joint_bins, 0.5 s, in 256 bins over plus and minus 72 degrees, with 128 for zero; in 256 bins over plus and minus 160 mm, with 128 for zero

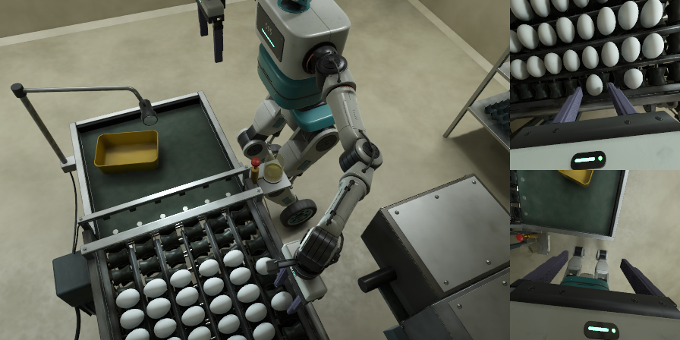R joints 125 16 -83 96 -55 102 -94, 337 -18 312, 0 0 -100, 0 -100 0, 128. L joints 76 78 -56 46 77 -93 -34, 408 733 118, 17 4 -99, 0 -100 -4, 64. Torso joints 306. Camera 625 925 1047, -26 -51 -82, -92 39 5

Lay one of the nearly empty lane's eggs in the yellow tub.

128 128 128 128 128 128 128 255 120 127 128 126 133 136 128 112 128
